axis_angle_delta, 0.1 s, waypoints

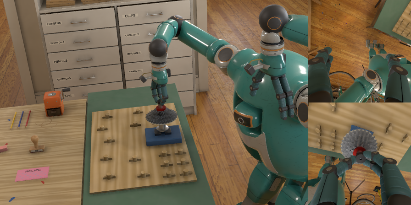R 339 -326 195, 0 -5 -100, -2 -100 5, 13, tips 0 -15 144, 12 16 146, -12 14 146. L 302 320 470, 0 0 -100, 0 -100 0, 126, tips 0 75 145, 12 -74 147, -12 -74 147. Base. Camera 1024 1226 1092, -34 -81 -47, -90 42 -7

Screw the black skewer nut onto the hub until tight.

right position: 0.0 -0.1 0.1; rotation: 0.00 0.00 -1.00 10.4; gripper: 0.0; thumb: 0.0 0.6 -0.2; index: 0.0 -0.5 -0.1; middle: 0.0 -0.5 -0.1
left position: 0.0 -0.1 0.0; rotation: -0.83 0.51 0.23 0.1
base: 0.0 0.0 0.0
